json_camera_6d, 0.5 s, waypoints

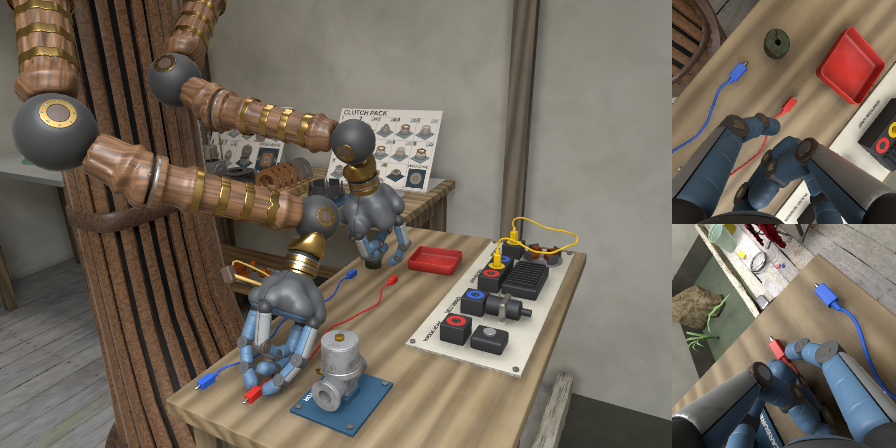R -118 251 819, -30 92 -25, 44 36 82, 0, tips 0 33 116, 17 -1 179, 1 -8 151, -16 -1 179. L 101 70 1096, 25 78 58, 51 -61 60, 0, tips 0 -32 117, 20 0 179, 0 9 151, -20 0 179. Base. Camera 1323, -5 -94 -34
{"right": {"position": [-0.118, 0.251, 0.819], "rotation": [-0.847, -0.137, 0.514, 0.440, 0.363, 0.821], "gripper": 0.000, "thumb": [0.000, 0.033, 0.116], "index": [0.017, -0.001, 0.179], "middle": [0.001, -0.008, 0.151], "ring": [-0.016, -0.001, 0.179]}, "left": {"position": [0.101, 0.070, 1.096], "rotation": [-0.822, -0.147, 0.550, 0.513, -0.612, 0.602], "gripper": 0.000, "thumb": [0.000, -0.032, 0.117], "index": [0.020, 0.000, 0.179], "middle": [0.000, 0.009, 0.151], "ring": [-0.020, 0.000, 0.179]}, "base": [0.000, 0.000, 0.000]}

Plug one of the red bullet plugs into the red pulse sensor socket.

{"right": {"position": [-0.119, 0.253, 0.819], "rotation": [-0.847, -0.138, 0.514, 0.440, 0.361, 0.822], "gripper": 0.000, "thumb": [0.000, 0.034, 0.121], "index": [0.001, 0.001, 0.170], "middle": [0.000, -0.019, 0.141], "ring": [0.001, 0.001, 0.169]}, "left": {"position": [0.101, 0.070, 1.096], "rotation": [-0.822, -0.147, 0.550, 0.513, -0.611, 0.603], "gripper": 0.000, "thumb": [0.000, -0.034, 0.121], "index": [0.020, 0.000, 0.179], "middle": [0.000, 0.021, 0.139], "ring": [-0.020, 0.000, 0.179]}, "base": [0.000, 0.000, 0.000]}
